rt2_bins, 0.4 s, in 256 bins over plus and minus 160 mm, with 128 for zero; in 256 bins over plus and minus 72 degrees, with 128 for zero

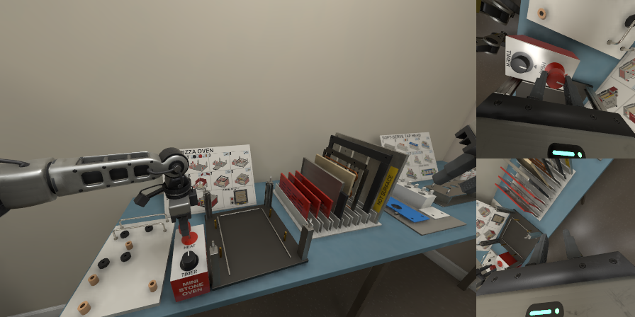R 397 -380 1219, 45 0 -89, -38 -91 -19, 30. L 475 176 1002, 0 0 -100, 92 38 1, 32. Base. Head 2 23. Camera 133 3 1372, 92 4 -40, 4 -100 0

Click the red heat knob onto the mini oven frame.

0 128 128 128 128 128 128 186 129 123 120 127 128 136 203 128 128 128 128 128
